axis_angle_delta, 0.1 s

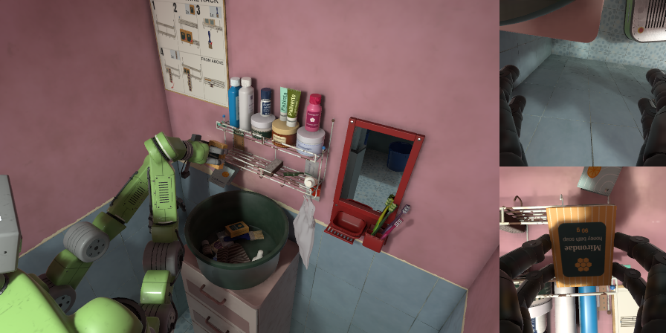R 704 -64 1493, 85 -14 -50, 17 99 2, 57, tips 18 -36 146, 18 37 147, -18 37 146, -18 -36 146. L 595 109 1202, 1 -1 -100, -100 8 -1, 126, tips 18 74 147, 18 -74 147, -18 -74 147, -18 74 147. Base. Camera -57 -542 2055, 75 34 -57, 41 -91 -1

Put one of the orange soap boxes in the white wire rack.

right position: 0.4 -0.1 0.0; rotation: -0.23 -0.97 0.00 2.5; gripper: 4.2; thumb: 0.0 1.8 -0.4; index: 0.0 -2.8 -0.7; middle: 0.0 -2.8 -0.7; ring: 0.0 2.7 -0.7
left position: 0.0 0.0 0.0
